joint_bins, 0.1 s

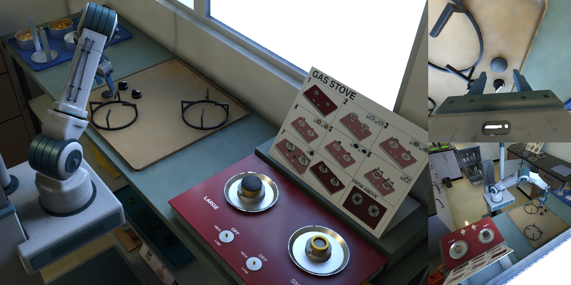R joints -27 45 39 96 -49 47 76, 422 451 58, 20 5 -98, -23 97 0, 59. Torso joints 455. Base. Camera -189 -1023 1114, 46 60 -66, 79 -61 0

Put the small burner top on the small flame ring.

127 129 127 128 127 127 129 138 128 128 128 128
